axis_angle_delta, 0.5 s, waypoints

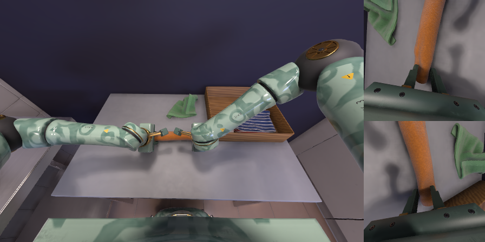R 446 -61 830, 48 5 -88, 88 0 48, 30. L 444 124 831, 47 -16 -87, -88 0 -48, 31. Base. Head 0 52. Camera 153 0 1336, 62 0 -79, 0 -100 0

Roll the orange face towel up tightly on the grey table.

right position: -1.8 0.0 1.1; rotation: -0.02 1.00 0.00 8.7; gripper: 4.2
left position: -1.9 0.0 1.1; rotation: 0.06 1.00 0.00 8.8; gripper: 4.2
base: 0.0 0.0 0.0
head: 0.1 0.0
